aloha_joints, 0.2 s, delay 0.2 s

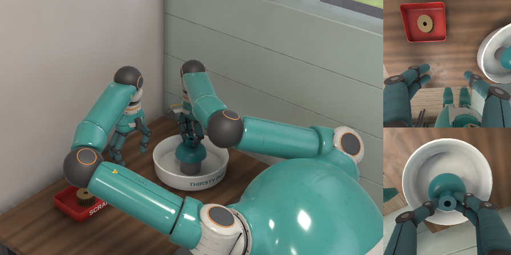R joints 159 -25 129 95 73 89 162, 522 -116 122, 0 0 -100, 96 -27 0, 24, tips 0 -21 145, 12 20 146, -12 19 146. L joints 130 62 -72 95 -70 102 -25, 506 131 194, 0 0 -100, 0 -100 0, 66, tips 0 42 146, 12 -41 147, -12 -41 147. Torso joints 366. Camera -625 1011 1228, 60 -58 -55, -69 -72 2
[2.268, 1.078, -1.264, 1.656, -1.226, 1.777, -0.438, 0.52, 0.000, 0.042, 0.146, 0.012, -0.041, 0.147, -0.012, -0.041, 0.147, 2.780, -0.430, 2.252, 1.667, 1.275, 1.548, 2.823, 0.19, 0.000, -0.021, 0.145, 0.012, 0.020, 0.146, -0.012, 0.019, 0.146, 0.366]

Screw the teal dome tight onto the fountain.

[2.267, 1.078, -1.264, 1.656, -1.227, 1.777, -0.438, 0.52, 0.000, 0.042, 0.146, 0.012, -0.040, 0.147, -0.012, -0.041, 0.147, 2.802, -0.415, 2.289, 1.666, 1.255, 1.524, 2.646, 0.26, 0.000, -0.026, 0.145, 0.012, 0.025, 0.146, -0.012, 0.024, 0.146, 0.366]
